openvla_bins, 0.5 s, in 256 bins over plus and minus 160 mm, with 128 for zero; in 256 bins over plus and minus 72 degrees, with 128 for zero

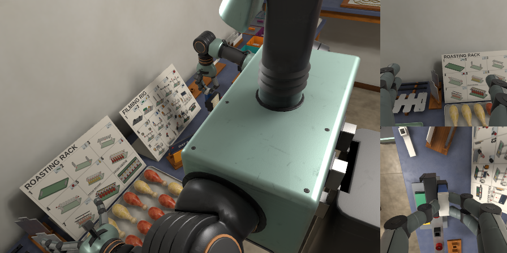R 79 -162 1207, 10 68 73, -83 -34 44, 9, tips 0 -13 144, 12 13 145, -12 13 145. L -292 244 684, -78 -20 59, 60 -53 61, 126, tips 0 75 145, 12 -74 147, -12 -74 147. Base. Camera 1000, -11 -71 -69

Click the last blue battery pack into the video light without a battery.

128 135 132 129 129 127 0 128 129 126 128 129 129 128 129 129 128 129 127 128 128 128 255 128 128 128 128 128 128 128 128 128 128 128 128
